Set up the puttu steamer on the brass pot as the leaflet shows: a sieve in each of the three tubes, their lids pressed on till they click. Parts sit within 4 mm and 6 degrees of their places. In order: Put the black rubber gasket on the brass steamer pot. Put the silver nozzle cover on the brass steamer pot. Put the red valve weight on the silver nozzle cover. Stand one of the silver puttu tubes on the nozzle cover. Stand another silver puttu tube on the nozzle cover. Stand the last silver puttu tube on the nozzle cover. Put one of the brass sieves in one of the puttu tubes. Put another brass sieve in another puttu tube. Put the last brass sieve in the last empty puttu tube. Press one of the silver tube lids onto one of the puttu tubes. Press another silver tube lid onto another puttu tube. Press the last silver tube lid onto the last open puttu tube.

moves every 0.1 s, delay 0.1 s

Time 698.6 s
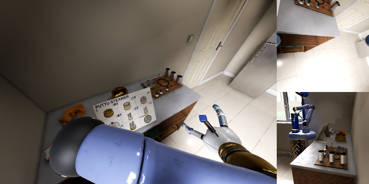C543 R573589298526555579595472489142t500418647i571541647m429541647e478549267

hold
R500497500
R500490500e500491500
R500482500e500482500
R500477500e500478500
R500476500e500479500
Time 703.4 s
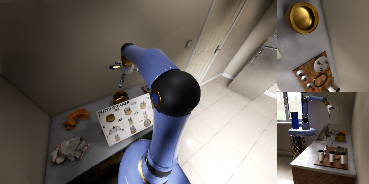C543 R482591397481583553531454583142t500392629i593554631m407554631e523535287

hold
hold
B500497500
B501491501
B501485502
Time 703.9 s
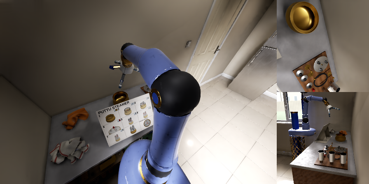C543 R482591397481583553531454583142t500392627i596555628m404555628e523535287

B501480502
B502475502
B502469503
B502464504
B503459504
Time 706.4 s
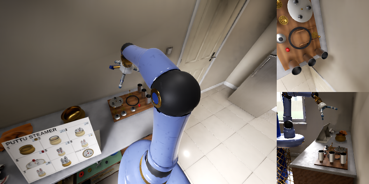C543 R482591397481583553531454583142t500392627i596555628m404555628e523535287

B502477503
B501483502
B500489501
B500495500
hold
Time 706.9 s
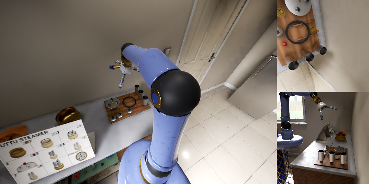C543 R482591397481583553531454583142t500392627i596555628m404555628e523535287

hold
hold
R502485502499499499500t500502502i499499501m501499501
R503471506499497498500t500507507i493496505m507496505
R504470512499497498500t500512511i488493509m512493509
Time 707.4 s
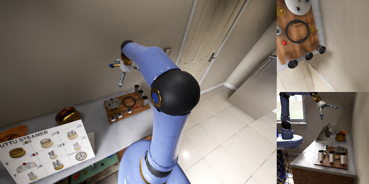C543 R483587397481583552530454584142t500393628i595555629m405555629e523535288

R505478518499497498500t500512509i489494508m511494508
R505491522500497498500t500513509i490494507m510494507
R504504525501497497500t500514509i491495507m509495507
R500521528503497496500i489494508m511494508
R497536531504495496500t500509504i490494507m510494507
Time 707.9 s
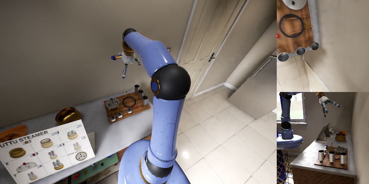C543 R485582408482585550522454586142t500413644i580546641m420546641e524537299

R494545529505494495500t500508502i489494505m511494505
R493548524505493495500t500507500i490494502m510494502
R491550520505492495500t500504500i491495501m509495501
R491552517504491495500t500502500i490494500m510494500
R490553515503491495500t500504500i490494500m510494500
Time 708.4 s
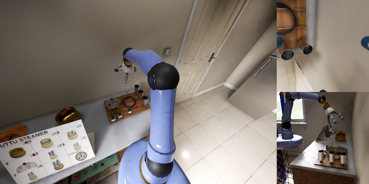C543 R481607422484582554506446584133t500424646i564537647m436537647e524543313

R491553513503491495500t500509500i490494500m510494500
R491553511502491495500t500510500i490494500m510494500
R491553509500491495500t500509500i490494500m510494500e497520527
R491554508496491494500t500508500i490494500m510494500
R492553508491491494500t500508500i490494500m510494500
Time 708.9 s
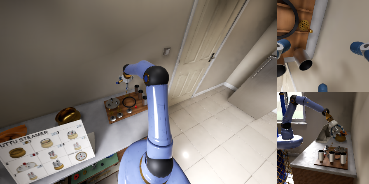C543 R476636429483584552487445583101t500436647i548528647m452528647e521552326

R493550506488492493500t500509500i490494500m510494500
R494545505486493493500t500509500i490494500m510494500
R496537503487494494500t500510500i490494500m511494500
R498531503490496495500t500509500i489494500m511494500
R498527502492497496500t500510500i489494500m511494500
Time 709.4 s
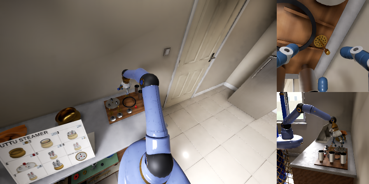C543 R474660431488595530470468590069t500450647i534519647m467519647e517571344

R498525501493497497500t500512500i489494500m510494500
R499526501495497497500t500512500i495497500m505497500
R499526501496498498500t500512500i496498500m504498500
R499516501498499499500t500513500i498499500
R500505501t500503499i494497498m506497498
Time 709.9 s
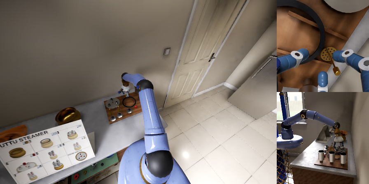C543 R473674431492598518464480591041t500468647i523513647m477513647e513585351

Rt500511495i483490492m516490492
Rt500503500i501500500m499500500
R500501501t500508499i495497498m506497498
R501508504498500499500t500496503i509505504m492505504
R502517508495500498500t500499501
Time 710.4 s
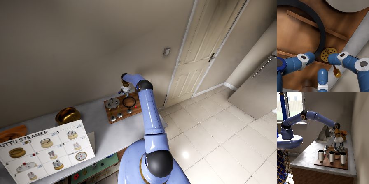C543 R473675432492598518464480591022t500478645i515509644m485509644e512586351

R502521511495500498500t500498501
R502521509496500498500
R501517505497500499500
R500514502
R501513501
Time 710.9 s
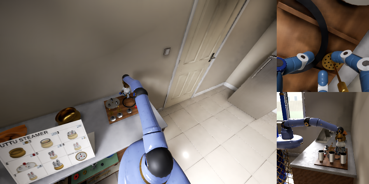C543 R474685435495599510463489592033t500476646i521512647m479512647e507604355

R500511501t500503500i497499500m502498500
R500507500500499500500t500505500i495498500m504497500
R500502500i495497500m505497500
R500499500501499500500t500505500i495497500m505498500
R500499500501498500500t500505500i495497500m505498500
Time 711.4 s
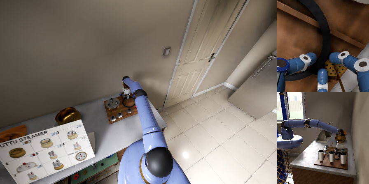C543 R474690435495599510462489592024t500480646i517510647m483509647e506608356

R500499500500498500500t500505500i495497500m505497500
R500500500t500505500i495497500m505497500
R500500500500499500500t500501500i499499500m505497500
R500500500500498500500t500502499i498498499m502499499
Rt500506497i492494495m507495495
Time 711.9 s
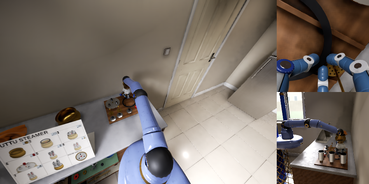C543 R474689436495599510459489591014t500484647i513508648m488507648e507607356

R500499500500499500500t500512494i485491491m513492491
R500494500t500514493i483489489m515491490
R501489499i486490491
R501484498i488490492m512491492
R502480497t500514493i489490492m511491493
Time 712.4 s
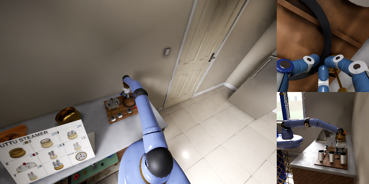C543 R474686435494599510458489590008t500486646i508507645m492506645e507606356

R503477496m510491493
R503478496
R501486497
Rt500514493i490490493m509491494
hold
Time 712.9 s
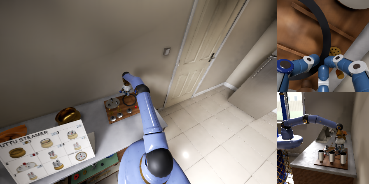C543 R475677434494599510458488590007t500485646i508506645m492506645e509597354

hold
R500492499501502501500
R499485499503505503500i491489493m508490494
R498483499505506504500e512477495
R498485499505506504500
